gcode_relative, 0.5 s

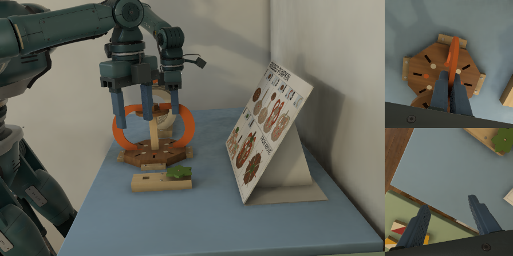R 440 -377 229, 0 0 -100, 70 71 0, 58. L 507 13 142, -1 0 -100, 1 -100 0, 5. Base. Camera 558 -1210 455, 0 96 -29, 100 -1 -6

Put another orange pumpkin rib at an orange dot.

T2 G91 G1 X-0.1 Y0.0 Z5.5 A0.0 B0.0 C0.0 S24.4
